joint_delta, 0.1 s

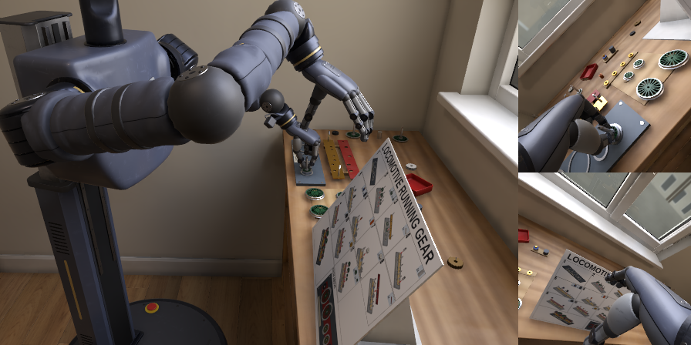R joints 106 11 -82 99 -110 97 -95, 506 50 1090, 0 0 -100, 100 0 0, 96, tips 15 -12 123, 21 106 124, 4 106 125, -13 107 122, -28 104 102. L joints -34 49 27 125 45 -57 15, 393 423 800, 8 0 -100, -100 -2 -8, 0, tips 16 -37 124, 17 -55 125, 6 -45 63, -10 -43 56, -22 -42 51. Torso joints 638. Base. Camera 594 -732 1418, -26 83 -49, 95 30 1

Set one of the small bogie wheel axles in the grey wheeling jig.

L501498496497497504498500t501491497i501509496m500500500r500500500l501500500 B500500500
